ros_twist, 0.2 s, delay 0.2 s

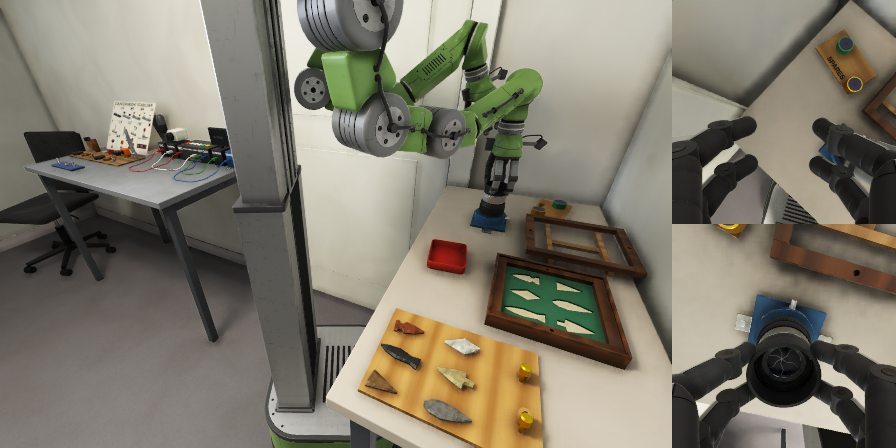R 496 103 115, 0 1 -100, -18 -98 -1, 43, tips 19 -29 146, 18 29 146, -18 30 146, -18 -30 146. L 500 265 249, 36 9 -93, 25 -97 0, 45, tips 18 31 147, 18 -31 146, -18 -31 146, -18 31 146. Base. Camera 78 -710 459, -5 87 -49, 100 3 -4

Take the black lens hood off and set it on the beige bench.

right_twist: {linear: {x: -0.001, y: 0.005, z: 0.020}, angular: {x: 0.00, y: 0.00, z: 0.00}}
right_gripper: {position: 0.026}
right_thumb: {thumb_x: 0.000, thumb_y: 0.000, thumb_z: 0.000}
right_index: {index_x: 0.000, index_y: 0.000, index_z: 0.000}
right_middle: {middle_x: 0.000, middle_y: 0.000, middle_z: 0.000}
right_ring: {ring_x: 0.000, ring_y: 0.000, ring_z: 0.000}
left_twist: {linear: {x: 0.002, y: 0.001, z: -0.001}, angular: {x: 0.00, y: 0.00, z: 0.00}}
left_gripper: {position: 0.046}
left_thumb: {thumb_x: 0.000, thumb_y: 0.000, thumb_z: 0.000}
left_index: {index_x: 0.000, index_y: 0.000, index_z: 0.000}
left_middle: {middle_x: 0.000, middle_y: 0.000, middle_z: 0.000}
left_ring: {ring_x: 0.000, ring_y: 0.000, ring_z: 0.000}
cmd_vel: {linear: {x: 0.000, y: 0.000}, angular: {z: 0.00}}
